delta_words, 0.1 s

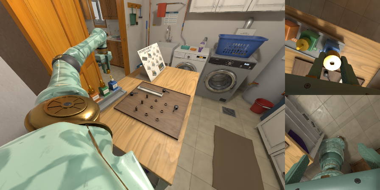R 355 229 22, 0 100 0, 57 0 -82, 110. L -259 300 652, -2 100 0, 38 1 93, 34. Base. Head 55 39. Camera 490, 0 63 78, 100 0 0

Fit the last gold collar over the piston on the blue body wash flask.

R right 0 L right 1 tipaway 0 close 3 B500500500
